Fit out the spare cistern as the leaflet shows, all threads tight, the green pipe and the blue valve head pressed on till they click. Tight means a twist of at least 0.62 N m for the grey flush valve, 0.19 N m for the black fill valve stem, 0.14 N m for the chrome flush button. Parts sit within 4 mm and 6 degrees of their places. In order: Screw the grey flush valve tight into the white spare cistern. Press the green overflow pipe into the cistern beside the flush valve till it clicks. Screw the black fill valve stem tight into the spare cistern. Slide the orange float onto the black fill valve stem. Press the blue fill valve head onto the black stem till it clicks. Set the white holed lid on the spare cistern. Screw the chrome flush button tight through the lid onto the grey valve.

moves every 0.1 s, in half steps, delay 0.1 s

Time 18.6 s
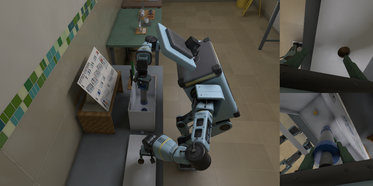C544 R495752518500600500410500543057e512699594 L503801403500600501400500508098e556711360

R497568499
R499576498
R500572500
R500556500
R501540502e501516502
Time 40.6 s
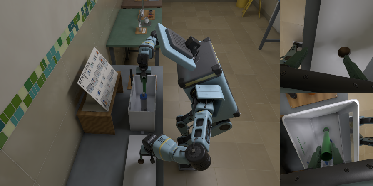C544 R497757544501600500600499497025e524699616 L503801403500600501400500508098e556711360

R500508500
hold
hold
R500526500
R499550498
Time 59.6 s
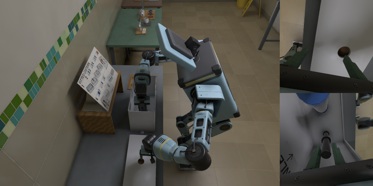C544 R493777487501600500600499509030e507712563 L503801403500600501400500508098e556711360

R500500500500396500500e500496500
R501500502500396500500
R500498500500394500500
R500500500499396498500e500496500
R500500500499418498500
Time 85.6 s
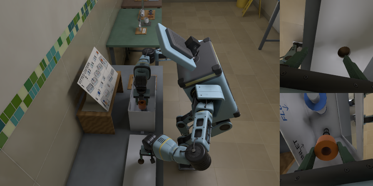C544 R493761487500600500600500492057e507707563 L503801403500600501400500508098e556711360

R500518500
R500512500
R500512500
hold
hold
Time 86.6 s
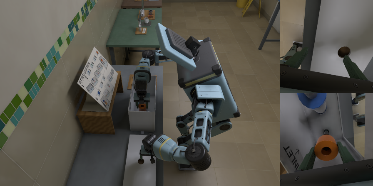C544 R493771487500600500600500492057e507711563 L503801403500600501400500508098e556711360

R498552501
R500542500
R500532500
R500520500
R500510500
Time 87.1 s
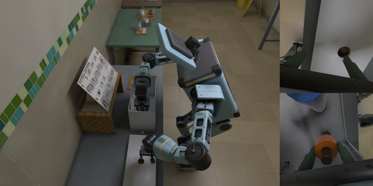C544 R493782487500600500600500492057e507719563 L503801403500600501400500508098e556711360

hold
hold
R500502500500500500512
hold
hold
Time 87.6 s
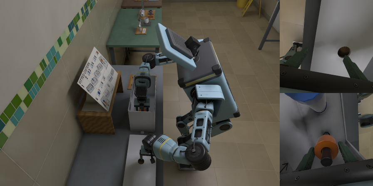C544 R493783487500600500600500492064e508720563 L503801403500600501400500508098e556711360

hold
R500486500
R500460500
R501432502e495458503
R502412503e495446508
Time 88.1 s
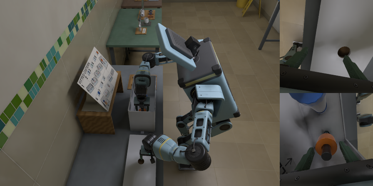C544 R493778487500600500600500492069e507718563 L503801403500600501400500508098e556711360

R504404518500502500497e497446521
R510410543
R514426569
R518444586
R521460595500502500497
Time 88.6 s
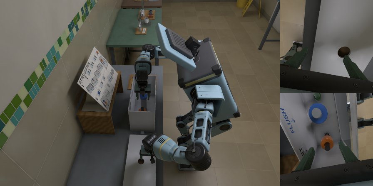C544 R495755499499600500600501491066e507705573 L503801403500600501400500508098e556711360

R522470600e523482598
R522480604
R522488604
R522492604501502497497
R522494604
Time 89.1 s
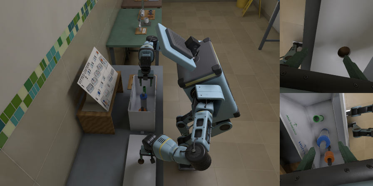C544 R501748526499600499600501490060e514702600 L503801403500600501400500508098e556711360

R522498604e561502594
R523502606502502499500e568498587
R522506604
R521510602
R521518602500502500497
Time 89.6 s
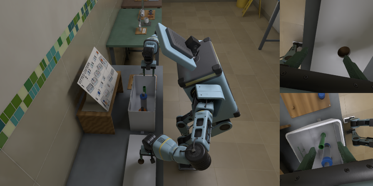C544 R507748555500600500599500489060e532703625 L503801403500600501400500508098e556711360

R520526601
R521536598
R520546593
R518558586502502499500
R515570578
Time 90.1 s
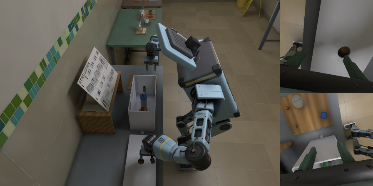C544 R513758582500600499599500488057e558708642 L503801403500600501400500508098e556711360

R513580567
R511588556500502500500
R508594544
R505598535501502502500
R504598526
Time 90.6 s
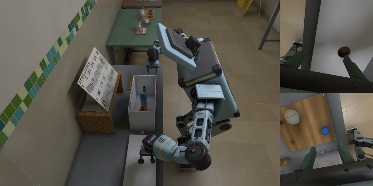C544 R516782598501600499599499486057e574713647 L503801403500600501400500508098e556711360

R502596515500502500500e489514497
R501584509e483514496
R499562506e488518496
R501540502
R500516500
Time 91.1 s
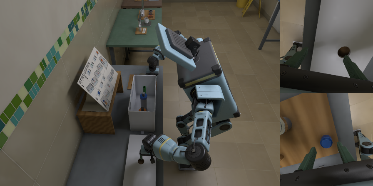C544 R517804602501600499599499485057e573718646 L503801403500600501400500508098e556711360

hold
hold
R500500500
R500504500
R500524500
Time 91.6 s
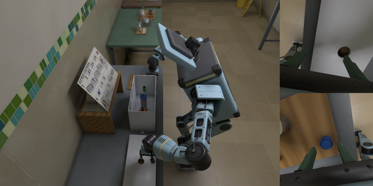C544 R517805601500600499599500485057e572718646 L503801403500600501400500508098e556711360

R500544500500498500500
R500548500
R500540500
R500524500
hold
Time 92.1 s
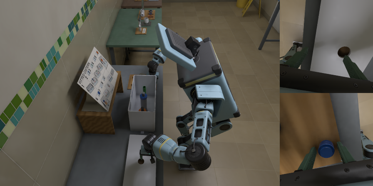C544 R517816601501600499599499486057e569722645 L503801403500600501400500508098e556711360

hold
R500500500500500500460
R500500500500500500460
R500500500500500500460
R500500500500500500461
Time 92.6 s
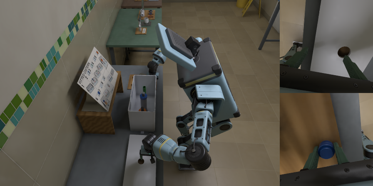C544 R517816601500600499599500486039e569723645 L503801403500600501400500508098e556711360

R500498500
R500488500
R500476500
R500462500
R500450500
